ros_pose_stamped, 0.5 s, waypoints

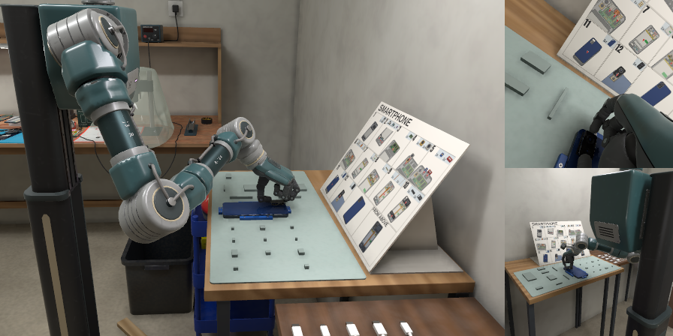R 465 -19 865, 4 5 -100, 100 -3 4, 18, tips 17 24 107, 17 69 108, 6 45 64, -10 42 57, -22 41 52. Base. Camera 308 -979 1306, 9 94 -33, 100 -8 2
pose: {position: {x: 0.4648, y: -0.0192, z: 0.8655}, orientation: {x: -0.717, y: -0.696, z: -0.033, w: 0.005}}
gripper: {position: 0.0179}
thumb: {thumb_x: 0.0169, thumb_y: 0.0238, thumb_z: 0.1067}
index: {index_x: 0.0173, index_y: 0.0686, index_z: 0.1084}
middle: {middle_x: 0.0064, middle_y: 0.0448, middle_z: 0.0640}
ring: {ring_x: -0.0098, ring_y: 0.0417, ring_z: 0.0575}
little: {little_x: -0.0218, little_y: 0.0412, little_z: 0.0518}
base: {forward: 0.0000, left: 0.0000, turn_left: 0.000}

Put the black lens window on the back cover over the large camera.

pose: {position: {x: 0.4656, y: -0.0176, z: 0.8607}, orientation: {x: -0.722, y: -0.692, z: -0.032, w: 0.004}}
gripper: {position: 0.0029}
thumb: {thumb_x: 0.0168, thumb_y: 0.0273, thumb_z: 0.1053}
index: {index_x: 0.0181, index_y: 0.0636, index_z: 0.1066}
middle: {middle_x: 0.0065, middle_y: 0.0449, middle_z: 0.0640}
ring: {ring_x: -0.0099, ring_y: 0.0419, ring_z: 0.0573}
little: {little_x: -0.0212, little_y: 0.0404, little_z: 0.0523}
